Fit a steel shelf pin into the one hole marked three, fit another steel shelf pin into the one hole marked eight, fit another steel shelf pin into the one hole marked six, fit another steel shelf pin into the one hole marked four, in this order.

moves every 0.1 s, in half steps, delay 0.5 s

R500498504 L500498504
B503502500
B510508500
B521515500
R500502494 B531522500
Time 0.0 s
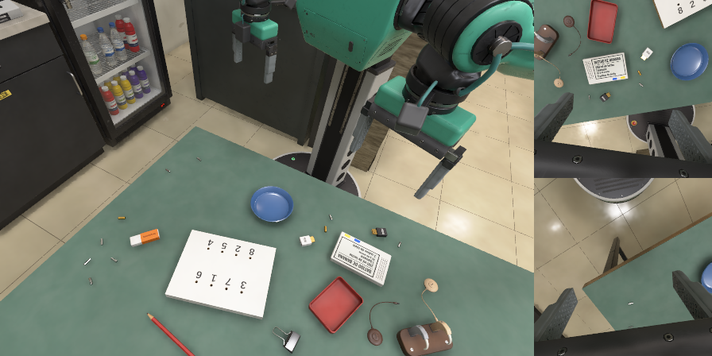C550 R500598423501600500566500425110e435556488 L554581324500600499434501575110e645539337

B539528500
B545533500
B549536500
B551537500
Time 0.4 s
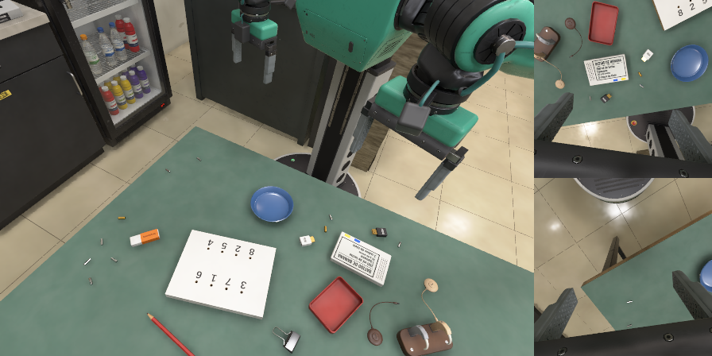C550 R499598419501600500566500425110e434556483 L553580320500600499434501575110e644539332

B551537499
B548535499
B543531500
B536526500
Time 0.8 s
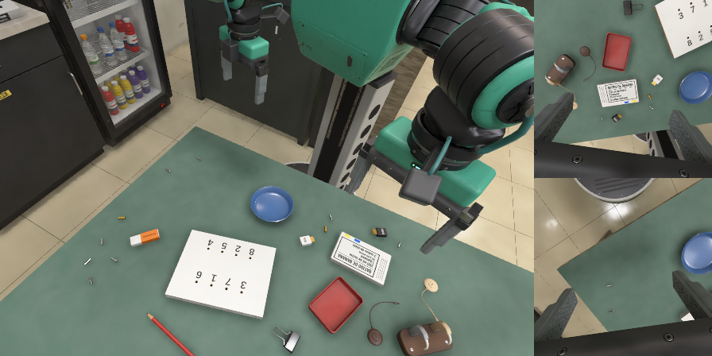C550 R494598394501600501566500425110e429556460 L547581296500600499434501575110e638539309

B527520500
B517513500
B507505500
hold
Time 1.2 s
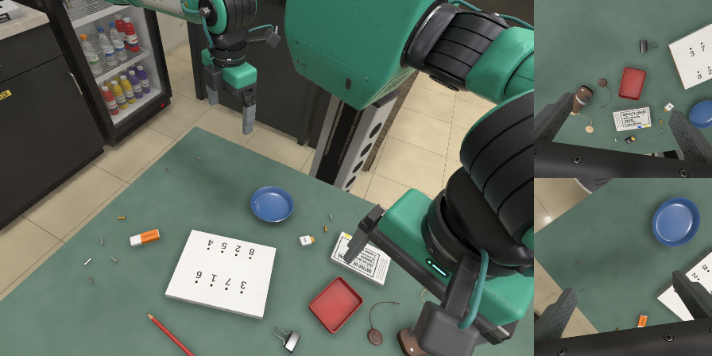C550 R488598369501600501566500425110e423556435 L541582270500600500434500575110e633539284

hold
hold
hold
hold
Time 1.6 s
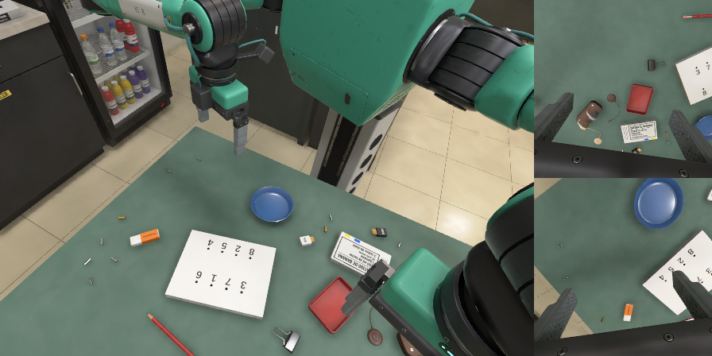C550 R486598359501600501566500425110e421556426 L539582261500600500434500575110e631539275

hold
hold
hold
hold
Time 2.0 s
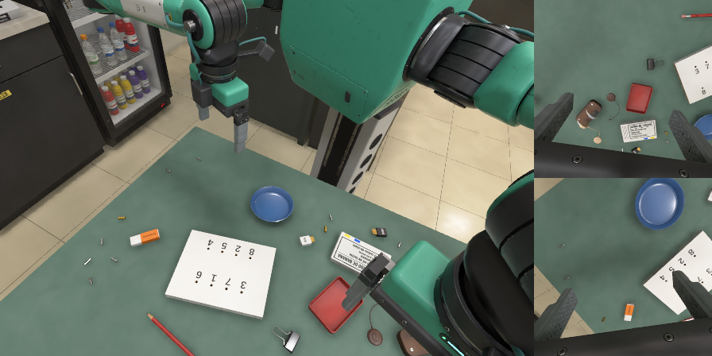C550 R486598360501600500566500425110e421556425 L539581262500600499434501575110e631539275

R478510486500512500460 L484510530
R456522472500524500460 L468520560
R440530464500532500460 L456526580
R434532460498536500460 L451528588
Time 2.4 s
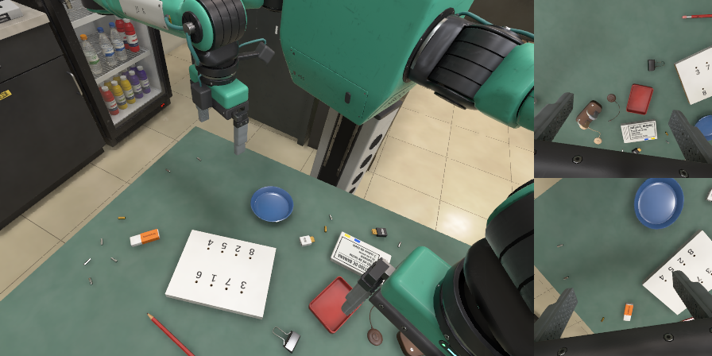C550 R486598360501600500566500425110e421556425 L539581262500600499434501575110e631539275

R434534458498536502460 L453530590e446482490
R436534460500536502472 L455530588
R436534458500536500500 L453528588
R436536458498536500500 L451530588
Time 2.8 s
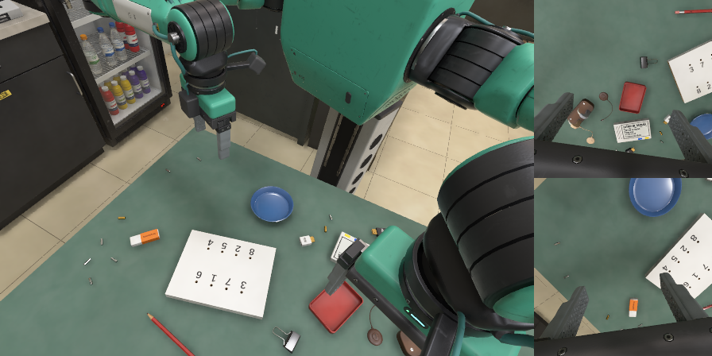C550 R478602354501600501554500416064e420558427 L534585272500600499434501575110e626538273

R436538460498536502500e504516492 L451530588
R436538460498536502500e506510486 L451530590500500500500
R438538458498536502500 L453528588e408486501
R438538460498536502500 L458528584e410488505
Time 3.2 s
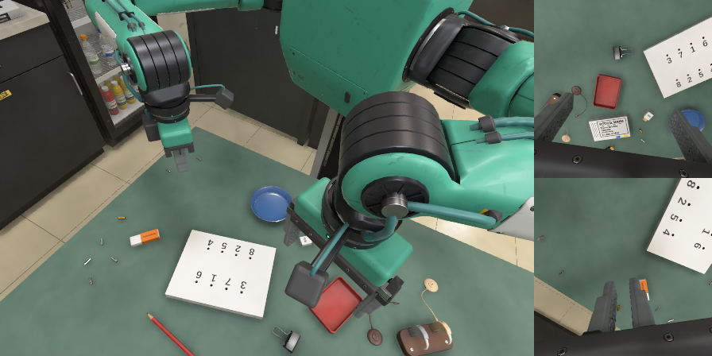C550 R462611343501600501526501403016e420562427 L522593292500600499434501575110e614535271

R440540460498536502500 L466522568
R442544460500536500500 L474516552
R442544460498536502500 L486508528
R446548462498536502500
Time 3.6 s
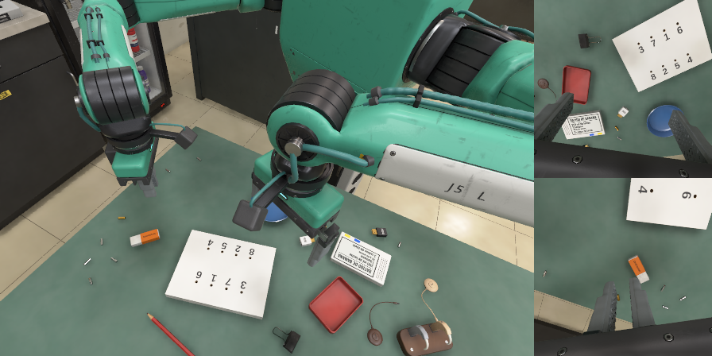C550 R450619335501600501502500400016e422565424 L512599309500600499434501575110e595532270

R450550466498534502500
R458550470498532502500
R472546480498522502500
R484536490498512500500
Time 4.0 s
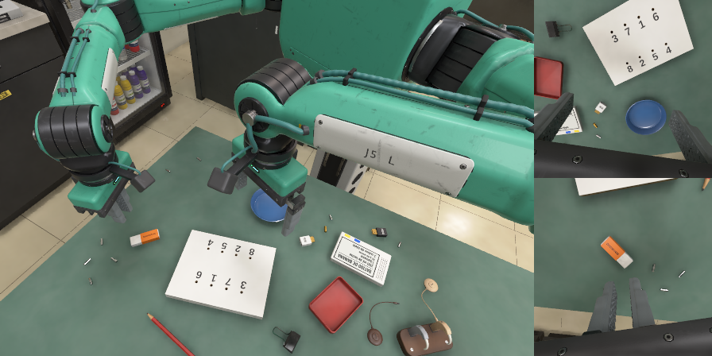C550 R437629325501600500475501403016e425570418 L506603320500600499434501575110e583531271

R496520498500506500500
R500504500
hold
hold
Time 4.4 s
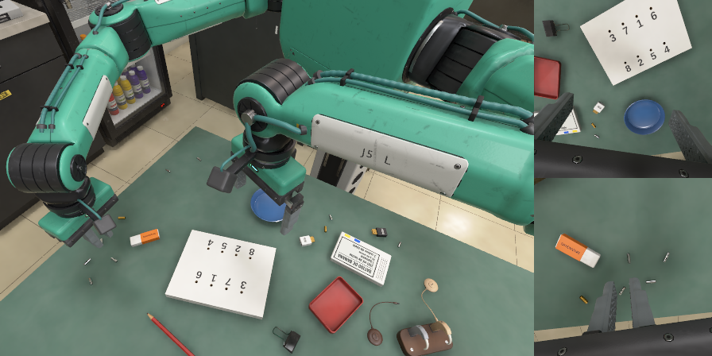C550 R428640319500600500454500411016e429576412 L506603319500600499434501575110e583532271

hold
hold
R502496504 L500498504
R502494504 L500496504
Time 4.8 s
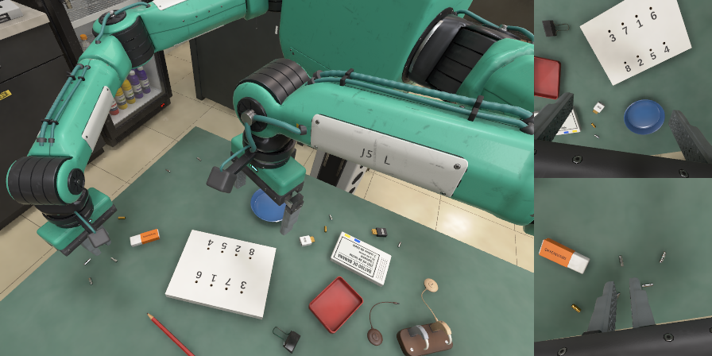C550 R427643318500600500452500412016e430577411 L506603320500600499434501575110e583532271

hold
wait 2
R502514502e504500496
R504532500e508510494
R504540500500498500500
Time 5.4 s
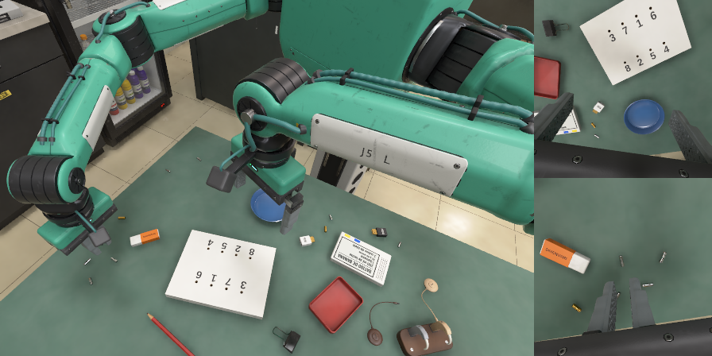C550 R427642318500600500452500412016e430577412 L506603320500600499434501575110e583531271

R504542500
R502536500
R502526502
R502516502
R502510502
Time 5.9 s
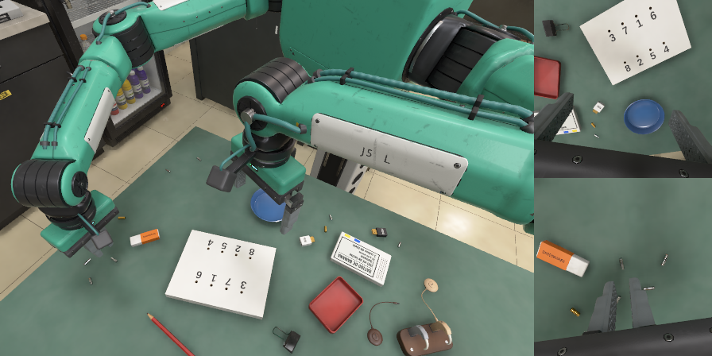C550 R427648318500600500452500412016e430579411 L506603320500600499434501575110e583532271

hold
R500506502
hold
hold
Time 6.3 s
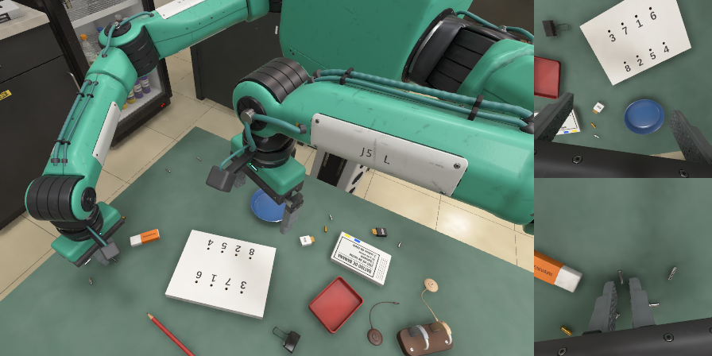C550 R428654318500600500453501412016e432583410 L506603320500600499434501575110e583532271

R500502502500500500485
R500500502
hold
R502500504
hold
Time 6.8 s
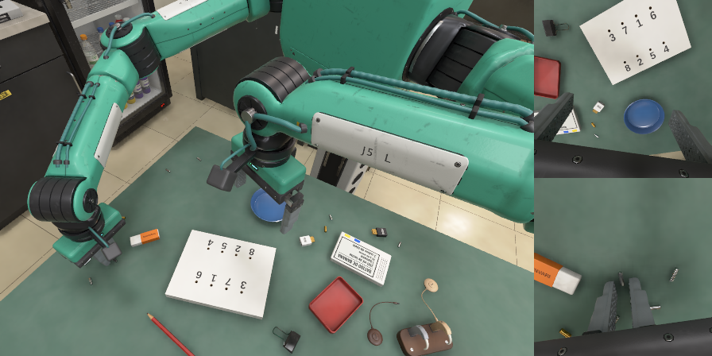C550 R428654318500600500453500412015e432583410 L506603320500600499434501575110e583532271

hold
R502490504 L482506496502498510460
R502478502498500500500 L462514488506494522460
R502466500492504492500 L448518482508492528460
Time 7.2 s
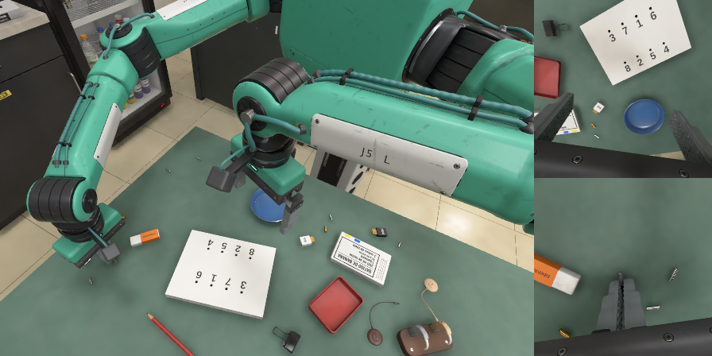C550 R428654317500600500453500412004e432583410 L506603320500600499434501575110e583532271

R506462502488508484500 L444520480508492532460
R516460504484512478500 L440522482508494534460e514532492
R524460504480512476500 L440522484508494534466
R532462502478512474500 L440522484508492534500
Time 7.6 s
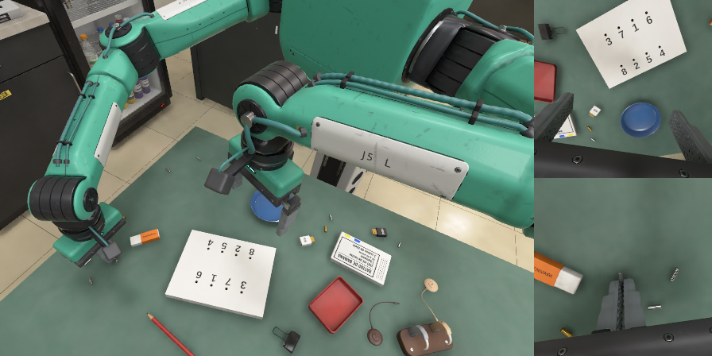C550 R428652318500600499453500412004e431582411 L502605318492600501433494574089e585534270

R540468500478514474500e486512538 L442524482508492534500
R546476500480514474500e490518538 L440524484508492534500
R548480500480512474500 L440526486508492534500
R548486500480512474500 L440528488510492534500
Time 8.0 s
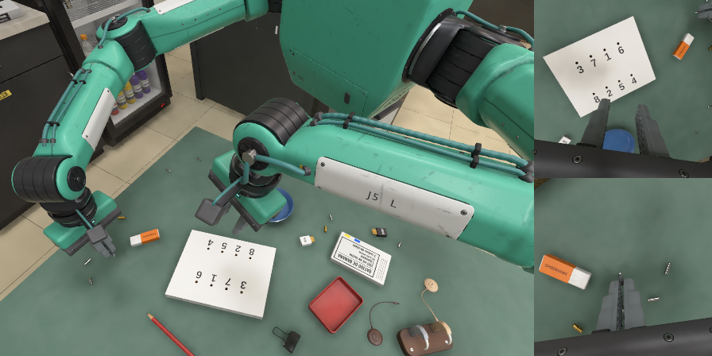C550 R432643318516598485445497417004e427582418 L488610313466594507434471569016e588541269

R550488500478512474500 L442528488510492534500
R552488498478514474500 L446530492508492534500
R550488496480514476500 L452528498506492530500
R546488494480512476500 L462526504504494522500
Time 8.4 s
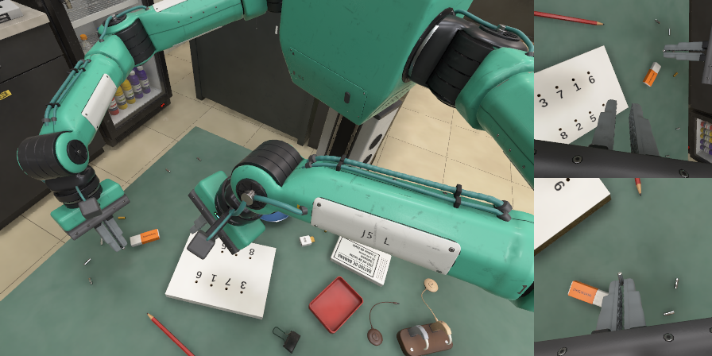C550 R440639317531591471437496422004e425587427 L477615310447584509438454564016e589550267

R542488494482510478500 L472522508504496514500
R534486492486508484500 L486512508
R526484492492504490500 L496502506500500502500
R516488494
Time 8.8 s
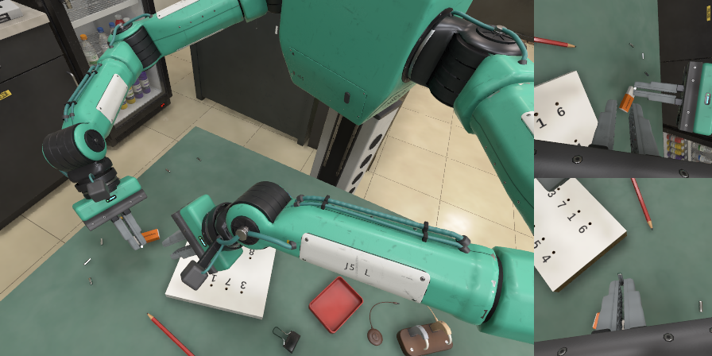C550 R450636317543578454429498430004e425595435 L465622308428569511448437557016e588563267

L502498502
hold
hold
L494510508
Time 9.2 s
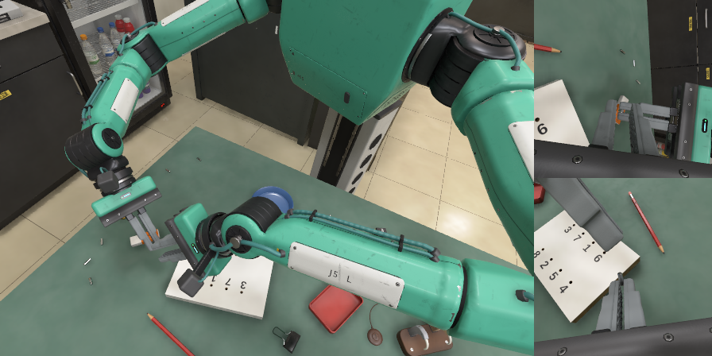C550 R458634315549567444425500434004e427601439 L461625309424564511451433556016e586568268

L488522514e478512504
L488522516
L492514512
L496506508
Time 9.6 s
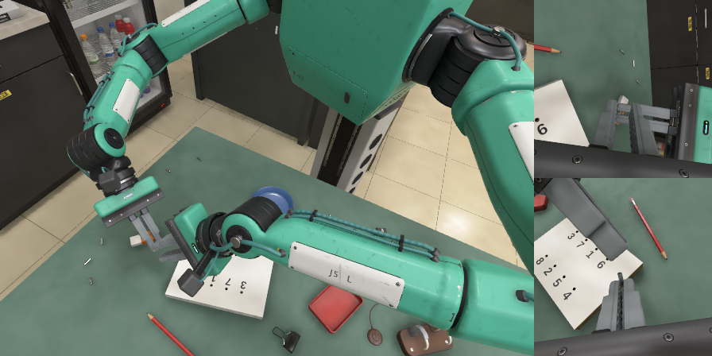C550 R458633314549567444425500434004e427601438 L461625309424564511451433556016e586568268

L498502506
hold
hold
L502500502500500500484
